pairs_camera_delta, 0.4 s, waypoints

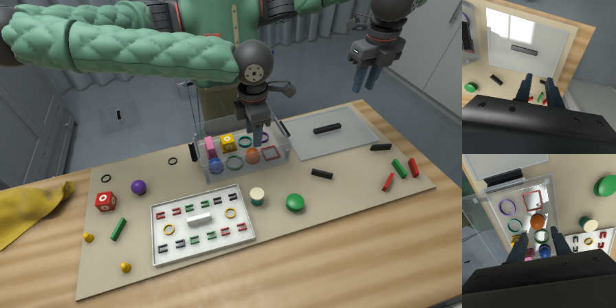R 61 -49 672, 8 66 74, 28 70 -66, 46. L 352 -181 669, 7 67 74, 96 -25 13, 28. Camera 587, -8 -66 -74

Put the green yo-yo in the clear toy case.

R: position x=+42 y=+44 z=-57 rotation rx=+0.1 ry=-0.1 rz=+0.1 grip=+12 | L: position x=+1 y=+2 z=+0 rotation rx=+0.0 ry=+0.0 rz=+0.1
